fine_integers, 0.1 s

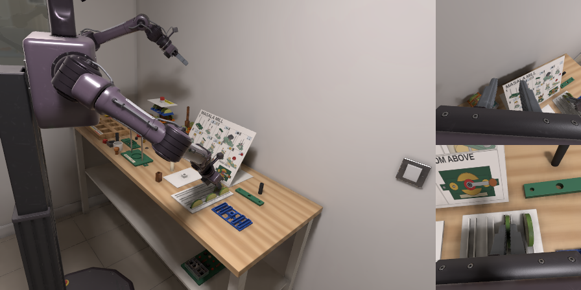R 624 -113 38, 59 16 -79, 26 -96 0, 6. L 619 366 526, 75 -23 -62, -30 -96 0, 37. Base. Camera 49 -1041 721, 47 79 -40, 88 -47 10
62438,-11331,3800,-28660,-3817,-9829,615,61873,36581,52552,26815,-4041,13012,3693,0,0,0

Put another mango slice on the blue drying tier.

62512,-11304,5659,-28645,-3800,-9861,740,61869,36589,52552,26804,-4036,13022,3693,6,-10,2
